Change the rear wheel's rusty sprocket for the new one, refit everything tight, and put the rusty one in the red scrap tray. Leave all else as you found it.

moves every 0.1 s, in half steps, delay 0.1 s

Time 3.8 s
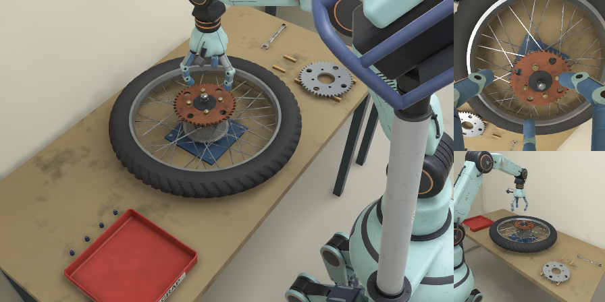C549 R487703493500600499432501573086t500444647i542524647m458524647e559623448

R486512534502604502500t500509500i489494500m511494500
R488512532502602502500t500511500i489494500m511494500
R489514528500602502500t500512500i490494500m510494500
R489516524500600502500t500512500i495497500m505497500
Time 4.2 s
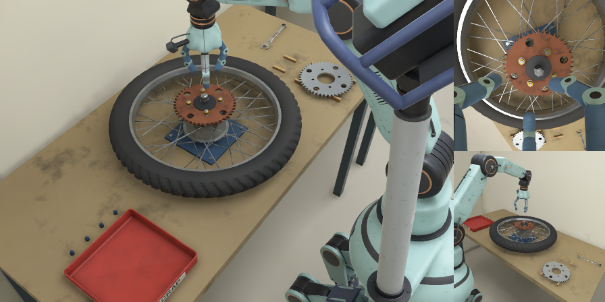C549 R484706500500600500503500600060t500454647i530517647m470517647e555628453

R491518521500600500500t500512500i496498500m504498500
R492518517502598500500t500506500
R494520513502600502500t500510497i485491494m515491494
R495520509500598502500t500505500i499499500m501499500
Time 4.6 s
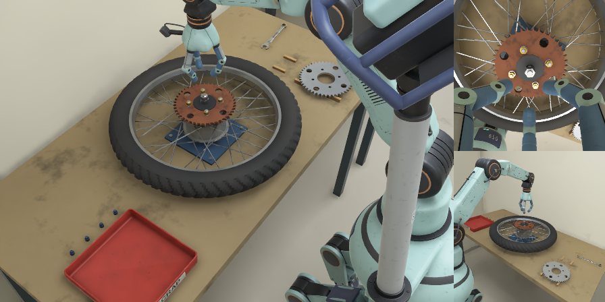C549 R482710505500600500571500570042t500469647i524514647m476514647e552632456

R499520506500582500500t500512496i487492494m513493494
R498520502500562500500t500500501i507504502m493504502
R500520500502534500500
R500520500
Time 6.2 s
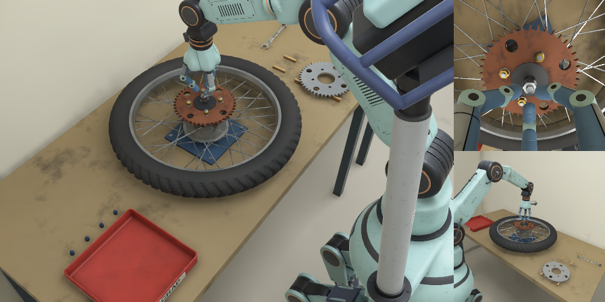C549 R482726504500600500600500493025t500478646i517510645m483510645e549634458

R500524500500506500500
R502518500
R500510500
hold
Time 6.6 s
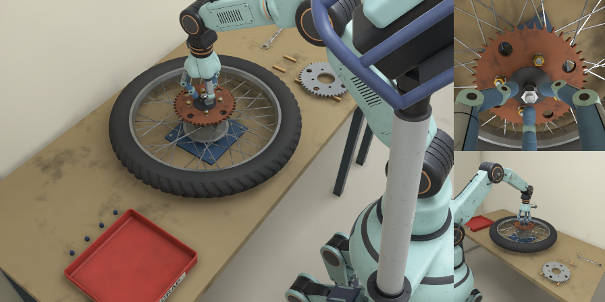C549 R482732504500600500599500487032t500476647i521512646m479512646e548636458

hold
hold
Rt500506500i496498500m504498500
hold
Rt500506500i496498500m504498500
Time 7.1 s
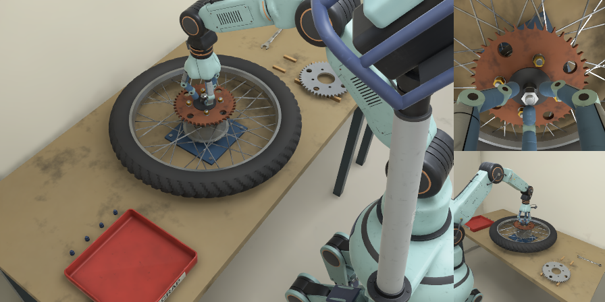C549 R482732504500600500599500488028t500478647i519511647m480511647e548636459

Rt500506500i496498500m504498500
Rt500505500i496498500m504498500
Rt500506500i496498500m504498500
Rt500500499i495497500m504498500
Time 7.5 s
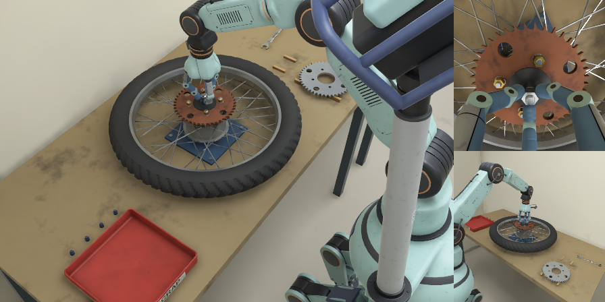C549 R482732504500600500599500488018t500484647i515509647m485509647e548636459

Rt500500499i500500499m504497500
Rt500506497i494497497m505497497
Rt500514494i486492492m513493492
Rt500517493i483490490m515492490
Rt500515493m515491491
R502500500500474500500
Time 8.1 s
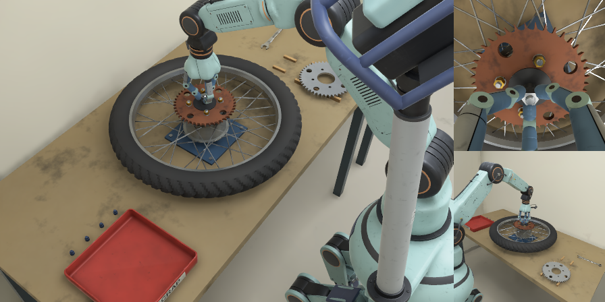C549 R482732504500600500599500488014t500486647i514508646m487508646e548636459

R502500500500430500500
R502498500500398498500t500515492i483489489m516491490
R502498500500386498500t500517491i481488488m518490488
R500500500500386500500t500518490i479486486m520488486
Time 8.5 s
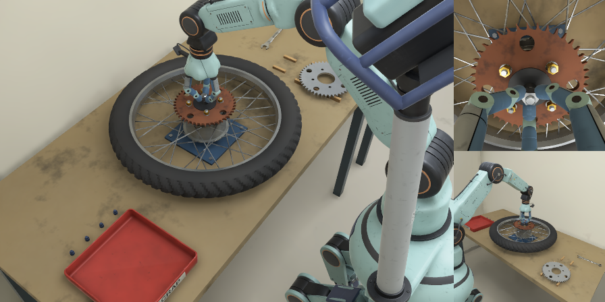C549 R482732504500600500590500543013t500486647i513508646m487507646e548636459

R500498500500388500500t500519490i478486486m521488486
R500498502500386498500
R500498502500386498500
R500498500500386500500
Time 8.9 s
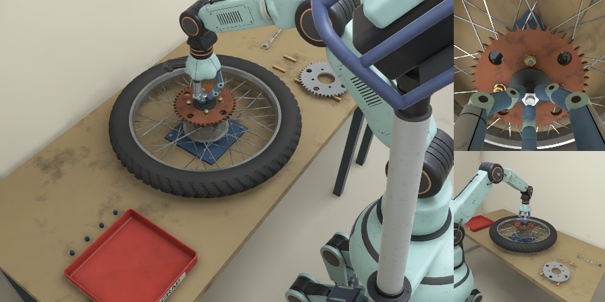C549 R482732504501600500526500596013t500487647i513508646m487507646e548636458

R500498500500386500500
R500498500500386498500
R498498500500388498500
R498498500500386500500i479485485m522488485
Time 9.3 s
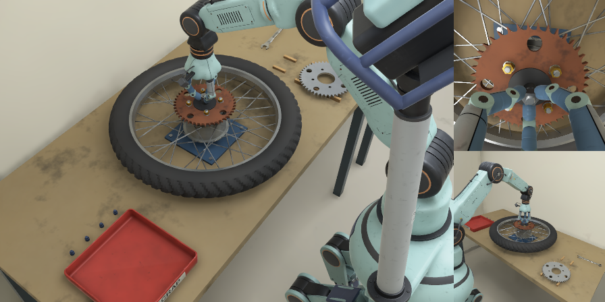C549 R483732504500600500444500583013t500487647i513508646m487507646e548636458

R498498500500386500500
R498498500500386498500
R498498500500386498500
R500498498500386498500
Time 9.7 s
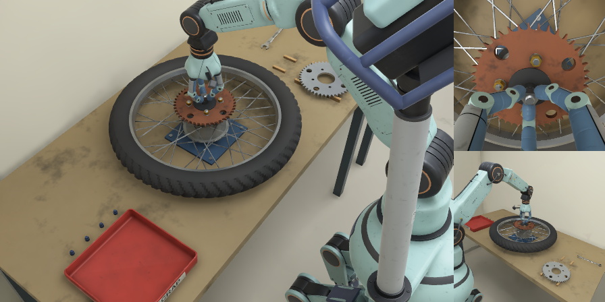C549 R482732505500600500401500511013t500486647i513508646m487507646e548636458

R500498498500386500500
R500498498498388500500
R500498498500386498500
R500498498500388498500i480485486
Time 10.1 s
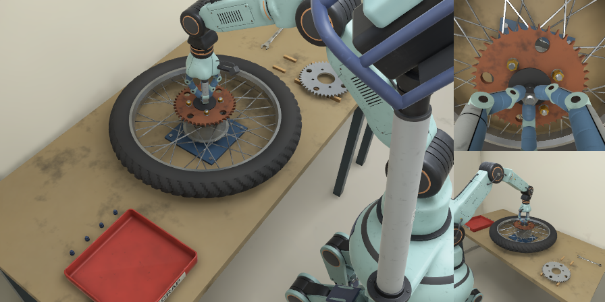C549 R482732505500600500427500432013t500486647i513508646m487507646e548636459

R500498498500388500500
R500498498500388500500
R500498498500384498500
R502498498500386498500
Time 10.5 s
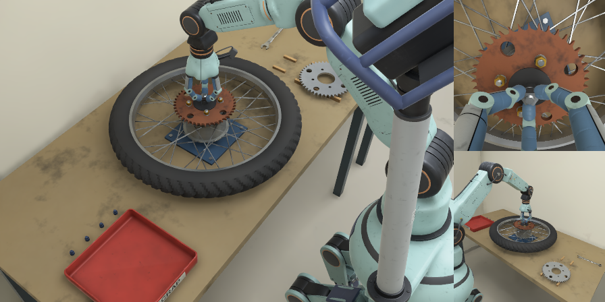C549 R482732505500600500504500400013t500486647i513508646m487507646e548636458

R502498498498388500500
R502498498498412500500
R502498498500458500500
hold
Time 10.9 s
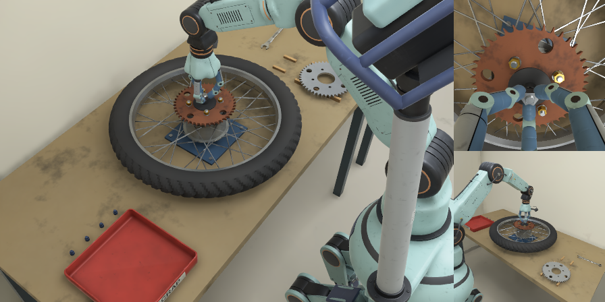C549 R482732505500600500568500427013t500486647i513508646m487507646e548636459

hold
Rt500515493i485488490m517492490
Rt500505498i494496497m506497497
Rt500499500i501501500m499500500
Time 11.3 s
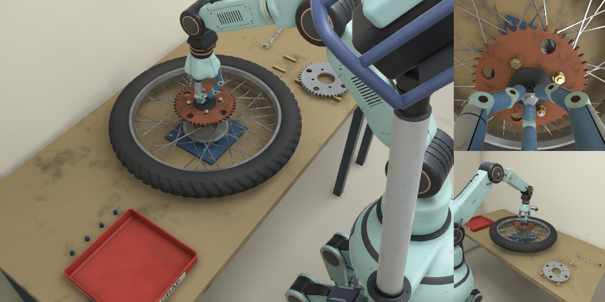C549 R482732505500600500569500428013t500486647i513507646m487507646e548636458

R502498500t500497500i502502500m497502500
Rt500496500i504503500m496503500
Rt500493499i506504500m493504500
Ri504502500m496503500
Rt500497499
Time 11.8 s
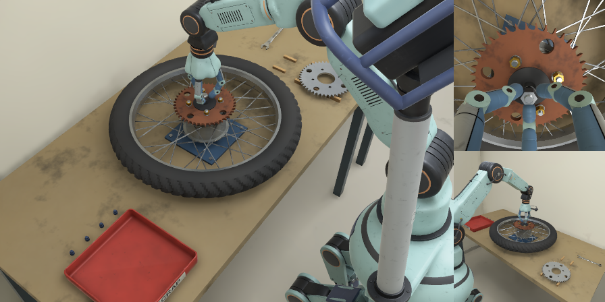C549 R482731505500600500569500428024t500480647i517510647m483509646e548635458

hold
hold
R500500500500508500500
R500500500500548500500
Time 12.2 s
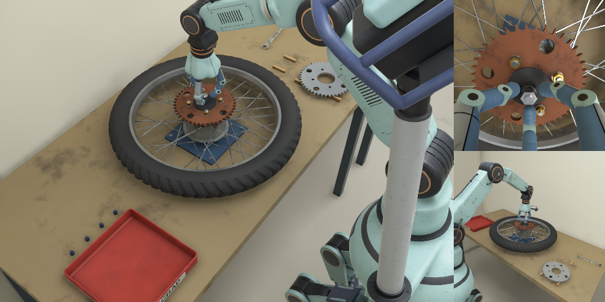C549 R482731505500600500568500427029t500477646i519511647m481511646e548635458

R500502500500590500500
R500502500500610500500
R500500500500614500500
R500500500500614500500
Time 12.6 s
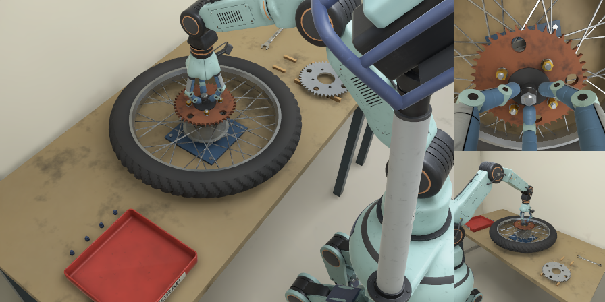C549 R483732505500600500508500400029t500477646i519511647m481511646e548636458

R500500500500614500500
R500500500500616502500
R500500500502616502500
R500500500500614500500
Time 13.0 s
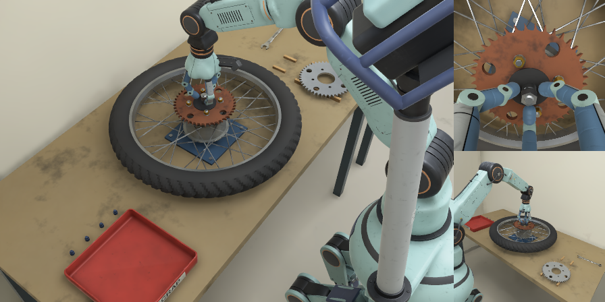C549 R483732505500600500429500430029t500477646i519511647m481511646e548636458

R500500500500614500500
R500500500500616500500
R500500500500614502500
R500500500500614502500
